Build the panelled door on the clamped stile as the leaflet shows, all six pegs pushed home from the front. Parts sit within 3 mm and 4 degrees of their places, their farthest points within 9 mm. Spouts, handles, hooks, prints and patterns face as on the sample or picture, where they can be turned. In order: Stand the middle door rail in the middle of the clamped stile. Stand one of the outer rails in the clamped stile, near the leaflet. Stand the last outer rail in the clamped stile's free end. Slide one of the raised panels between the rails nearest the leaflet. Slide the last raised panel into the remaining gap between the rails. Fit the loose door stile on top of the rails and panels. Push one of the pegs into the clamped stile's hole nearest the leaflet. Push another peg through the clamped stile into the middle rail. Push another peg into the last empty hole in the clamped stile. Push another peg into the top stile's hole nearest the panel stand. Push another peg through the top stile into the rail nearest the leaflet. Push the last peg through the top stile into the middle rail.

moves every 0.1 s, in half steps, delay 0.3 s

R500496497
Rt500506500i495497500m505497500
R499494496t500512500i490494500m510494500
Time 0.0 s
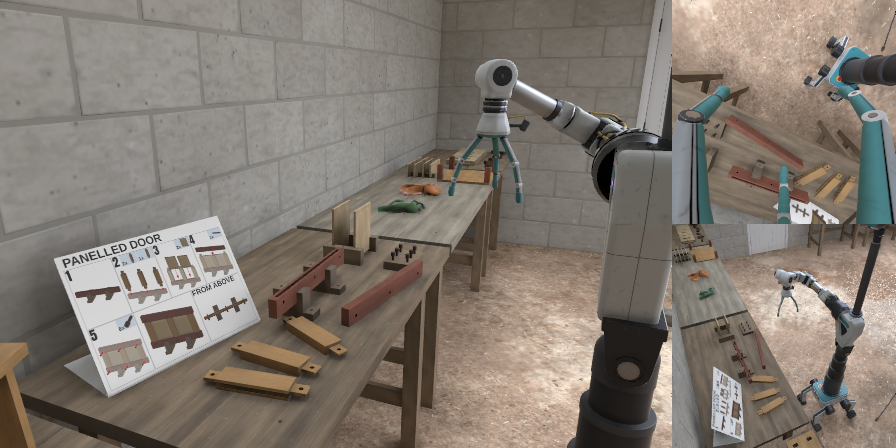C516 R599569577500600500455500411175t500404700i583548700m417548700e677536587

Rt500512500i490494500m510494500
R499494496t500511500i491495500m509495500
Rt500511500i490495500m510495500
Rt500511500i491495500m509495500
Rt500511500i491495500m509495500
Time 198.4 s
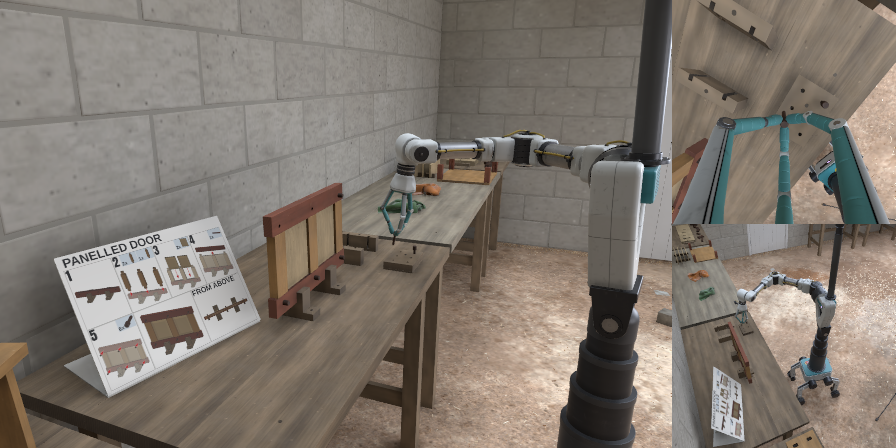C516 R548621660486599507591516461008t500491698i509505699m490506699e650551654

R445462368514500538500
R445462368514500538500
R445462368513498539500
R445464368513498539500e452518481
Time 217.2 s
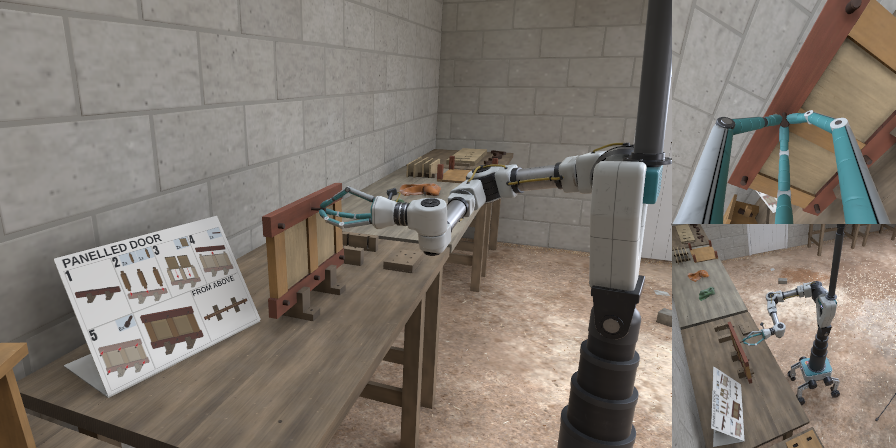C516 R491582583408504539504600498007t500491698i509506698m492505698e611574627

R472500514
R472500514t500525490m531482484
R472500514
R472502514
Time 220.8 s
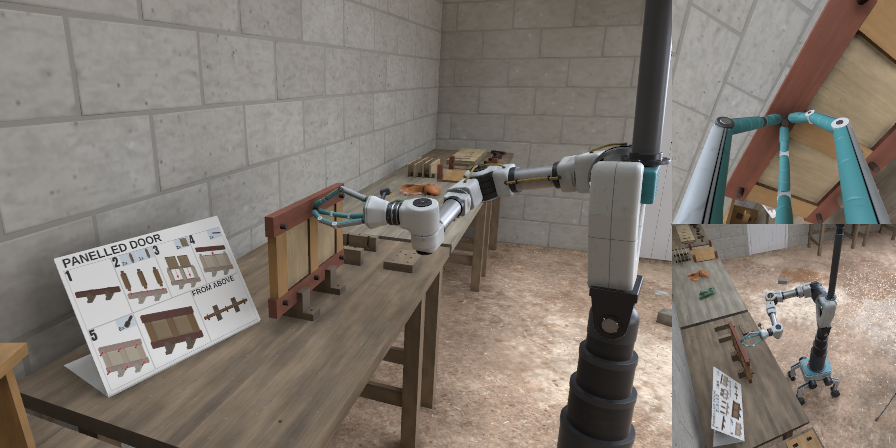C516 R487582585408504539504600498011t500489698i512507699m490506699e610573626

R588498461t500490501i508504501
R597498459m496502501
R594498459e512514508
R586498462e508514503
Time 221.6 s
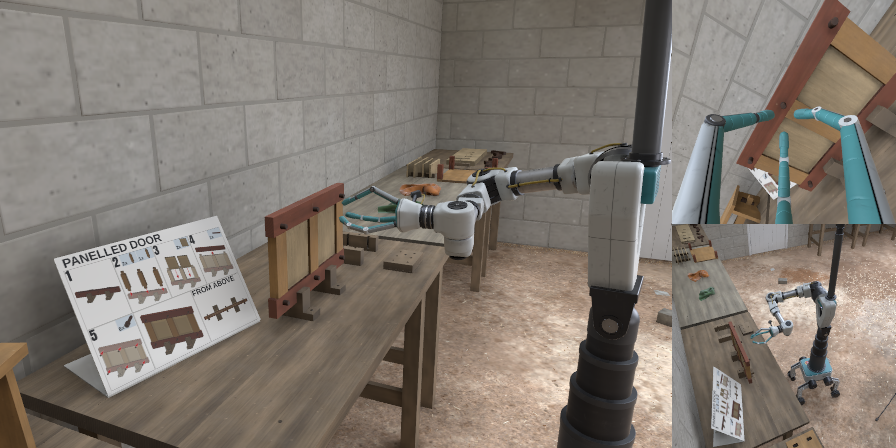C516 R508582576408504539504600498035t500476699i521512699m480512700e613577628

hold
R502498496
hold
hold
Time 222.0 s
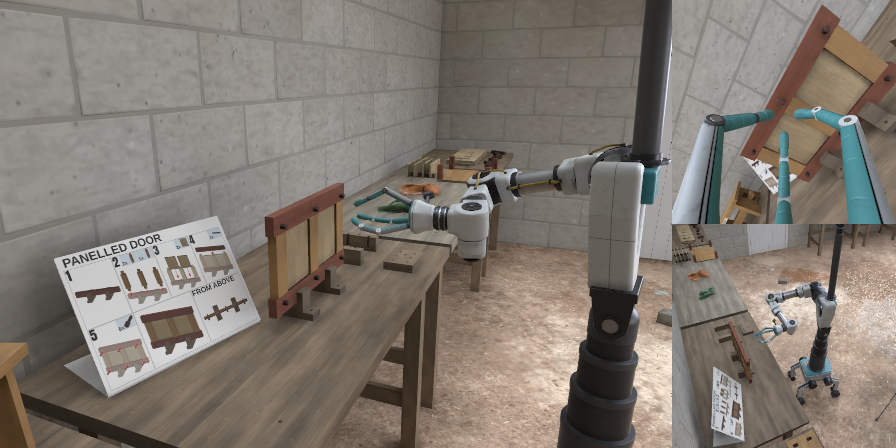C516 R514582573408504539504600498035t500476699i521512699m480512700e613578628

hold
hold
hold
hold
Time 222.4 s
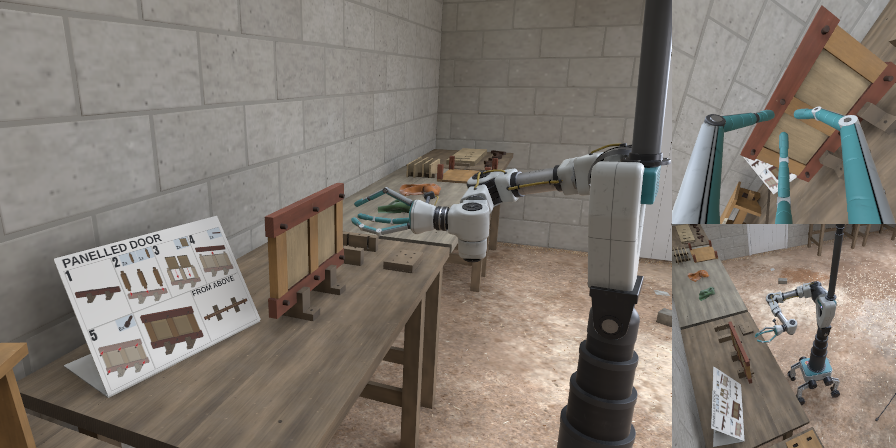C516 R515582573408504539504600498035t500476699i521512699m479512700e613578628

hold
hold
hold
hold
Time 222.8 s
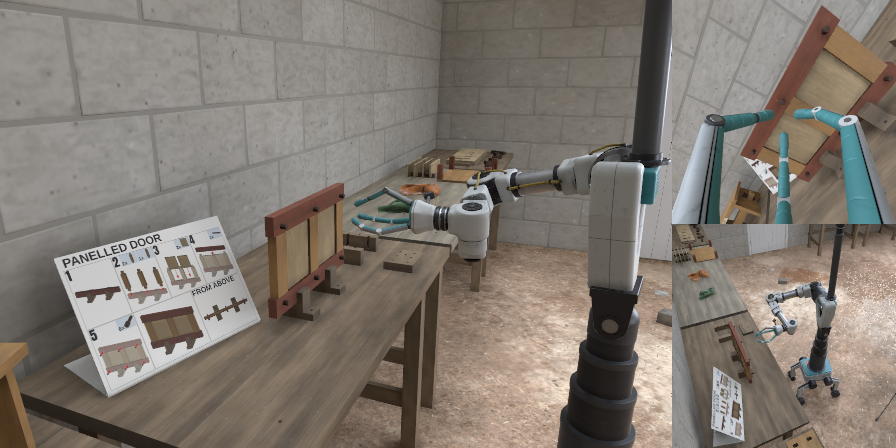C516 R515582573408504539504600498035t500476699i521512699m479512700e613578628

done
